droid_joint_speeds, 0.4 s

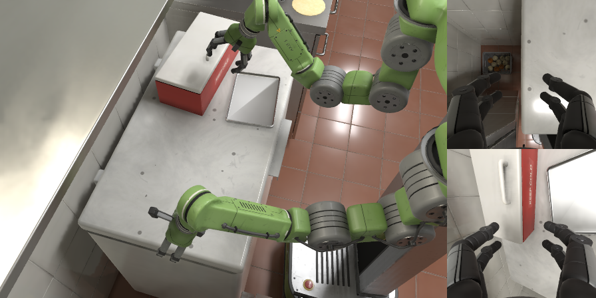R joints 16 -5 62 84 119 150 -62, 548 -328 217, 46 -13 -88, -85 24 -47, 75, tips 19 -45 147, 18 46 147, -18 46 147, -18 -46 147. L joints 8 -1 68 51 144 123 -149, 615 243 125, 34 -6 -94, -18 -98 0, 70, tips 18 43 147, 18 -43 147, -18 -43 147, -18 43 147. Torso joints 713. Base. Camera 434 590 1108, 7 -54 -84, -99 -12 -1

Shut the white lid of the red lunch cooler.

[0.01, 0.01, -0.01, 0.00, 0.01, -0.01, 0.01, 0.41, 0.000, 0.000, 0.000, 0.000, 0.000, 0.000, 0.000, 0.000, 0.000, 0.000, 0.000, 0.000, 0.00, 0.00, 0.00, 0.00, 0.00, 0.00, 0.00, 0.44, 0.000, 0.000, 0.000, 0.000, 0.000, 0.000, 0.000, 0.000, 0.000, 0.000, 0.000, 0.000, 0.000, 0.000, 0.000, 0.000]
